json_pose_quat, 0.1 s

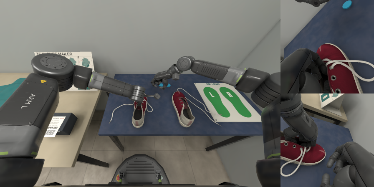R 531 -118 159, -8 4 -100, 47 88 0, 5, tips 18 32 106, 18 62 108, 7 43 74, -10 40 66, -22 39 59. L 482 2 64, -6 5 -100, -100 7 6, 5, tips 17 -33 106, 18 -61 108, 6 -43 74, -10 -40 67, -22 -39 60. Base. Head 0 46. Camera 101 -1 602, 65 0 -76, 0 -100 0
{"right": {"position": [0.531, -0.118, 0.159], "rotation": [0.045, -0.244, -0.969, -0.009], "gripper": 0.005, "thumb": [0.018, 0.032, 0.106], "index": [0.018, 0.062, 0.108], "middle": [0.007, 0.043, 0.074], "ring": [-0.010, 0.040, 0.066], "little": [-0.022, 0.039, 0.059]}, "left": {"position": [0.482, 0.002, 0.064], "rotation": [0.002, 0.681, -0.731, -0.039], "gripper": 0.005, "thumb": [0.017, -0.033, 0.106], "index": [0.018, -0.061, 0.108], "middle": [0.006, -0.043, 0.074], "ring": [-0.010, -0.040, 0.067], "little": [-0.022, -0.039, 0.060]}, "base": [0.000, 0.000, 0.000], "head": [-0.001, 0.800]}

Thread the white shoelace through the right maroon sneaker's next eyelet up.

{"right": {"gripper": 0.006, "thumb": [0.018, 0.033, 0.106], "index": [0.018, 0.061, 0.107], "little": [-0.021, 0.039, 0.059]}, "left": {"position": [0.481, 0.002, 0.060], "gripper": 0.004, "thumb": [0.017, -0.032, 0.106], "index": [0.018, -0.062, 0.108], "ring": [-0.010, -0.040, 0.066], "little": [-0.021, -0.040, 0.060]}}
